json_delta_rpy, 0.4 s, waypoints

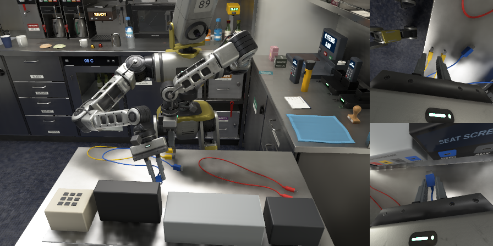R 526 -166 69, 56 21 -80, 3 -97 -24, 19. L 310 -104 60, 0 0 -100, 99 -16 0, 26. Base. Camera 1204 -165 676, -85 11 -52, 13 99 -1

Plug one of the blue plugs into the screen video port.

{"right": {"position": {"x": 21.7, "y": -32.0, "z": -24.1}, "rotation": {"roll": -12.3, "pitch": -0.4, "yaw": -11.7}, "grip": 0.00}, "left": {"position": {"x": -0.3, "y": 0.1, "z": 0.6}}, "base": {"forward": -0.1, "left": 0.1, "turn_left": 0.0}}
